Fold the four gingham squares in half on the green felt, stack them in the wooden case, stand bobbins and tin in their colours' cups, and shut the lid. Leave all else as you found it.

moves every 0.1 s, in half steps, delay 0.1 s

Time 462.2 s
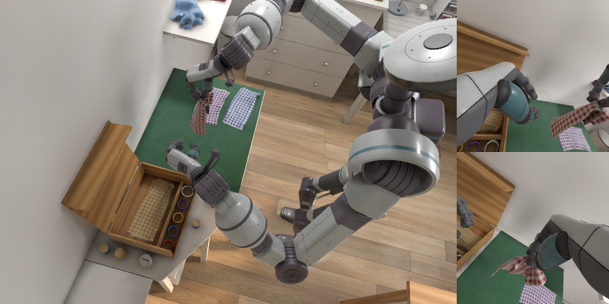C560 R493735446500600500402500522000t521546654i530565656m505563655e583686540 L483748399510554584599498490020t521462654i530422654m505421655e581794308

R515502542500516500500 L525492569517496497500
R514500541501516499500 L525490569517496497500
R513504538501516499500e520494517 L525492569517498497500
R512506537500516500500 L525492572517498497500
R511504538500514500500 L524492570517496497500
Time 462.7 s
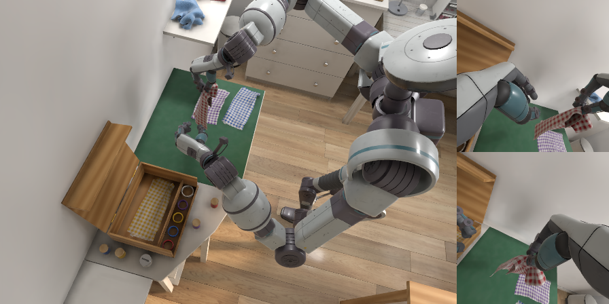C560 R496736457500600500406500535000t521546654i530565656m505563655e589685544 L489745417508541591600496492020t521462654i530422654m505421655e585801324

R511506535501514499500 L525494569515496495500
R511504532501514499500 L523494566515498495500
R508502524500512500500 L520496558514498497500
R506502520500510500500 L515498545511498497500e515512528
R504502513500508500500 L512498531507498498500e504504501
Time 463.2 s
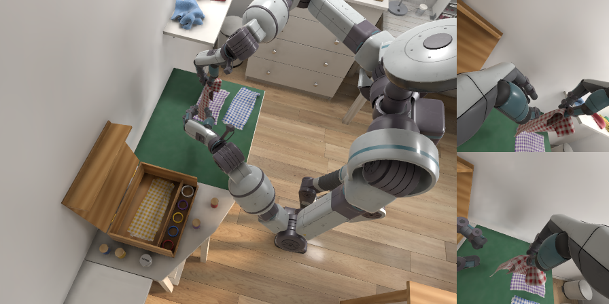C560 R498737465500600499411500546000t521546654i530565656m505563655e592686547 L495743434507528596600494495020t521462654i530422654m505421655e590806337

R503502508 L507500521506498500500e498498487
hold
hold
L500500500
hold
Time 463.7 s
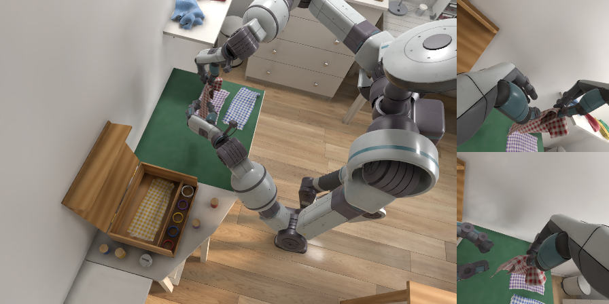C560 R499737466500600500412500548000t521546654i530565656m505563655e593687547 L496743438506525597600494495020t521462654i530422654m505421655e590806336

L500500500
hold
hold
hold
hold
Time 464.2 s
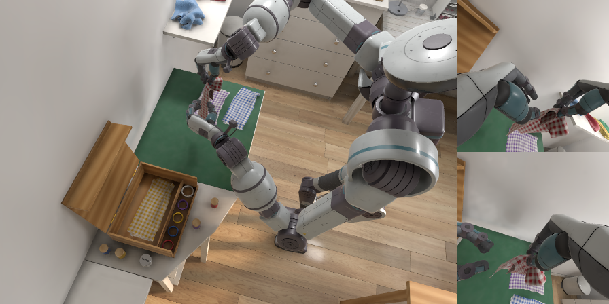C560 R499737466500600500412500548000t521546654i530565656m505563655e592687547 L496743438506525597600494495020t521462654i530422654m505421655e590806336

hold
hold
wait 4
L501502499t500503500i500497501m500497500
L506506497499496501500
L510510496499492501500i500497500
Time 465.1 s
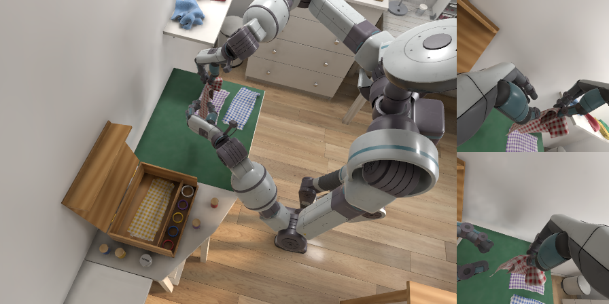C560 R499737466500600500412500548000t521546654i530565656m505563655e593687547 L496743437505526597600494496024t521464654i530420655m505419655e591806335

L514512494497490503500
L517516491497486503500e534508485
L521522490497482503500e536508471
L522526491496480504500e548512485
L522530491496480504500e558518509
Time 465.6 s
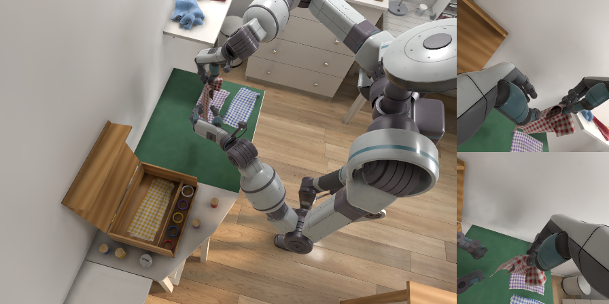C560 R499737466500600499412500548000t521546654i530565656m505563655e592687547 L500748435492529595599497510026t521465654i530419654m505418655e600809333

L520526497496480504500e554514507
L517530497496480504500e545510493
L511530497496480504500e537504488
L508534500496482504500e534504488
L507532504496482504500e527502490
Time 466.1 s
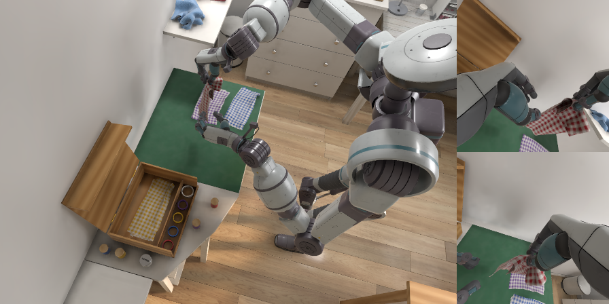C560 R499737466500600500412500548000t521546654i530565656m505563655e593686547 L503756434474531591596502527026t521465654i530419654m505418655e612811332

R500500500 L504536507496484504500e524502490
L504536510497484503500e521502495
L504536513497486503500e521504498
L507538515497486503500e521504504
L506538517497484503500e521504507
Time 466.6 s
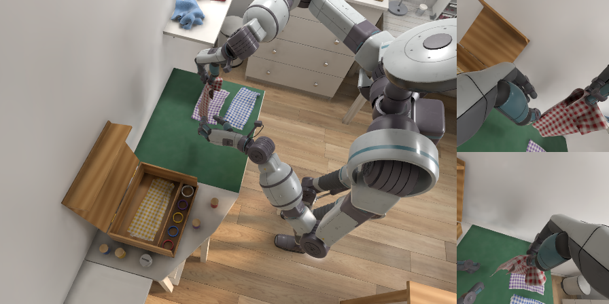C560 R499737466500600500412500548000t521546654i530565656m505563655e592687547 L504765436461533586592506539026t521465654i530418654m505418655e618812331

L507538518497484503500e517504508
L509536520496486504500e514502508
L507534518497488503500e511504508
L503524514499492501500e507502510
L502520510499494501500e501500504
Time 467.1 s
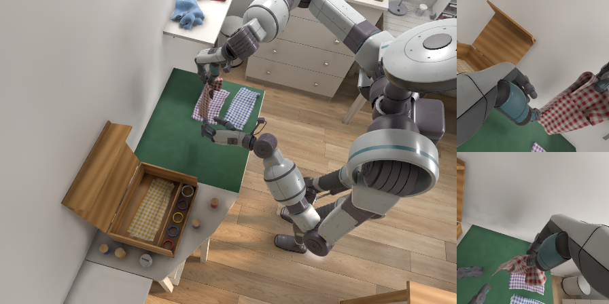C560 R499737466500600500412500548000t521546654i530565656m505563655e592687547 L505773440451534580586509549026t521465654i530418654m505418655e621813333

L502512507499496501500e494498497
L501506504e493498496
hold
hold
hold
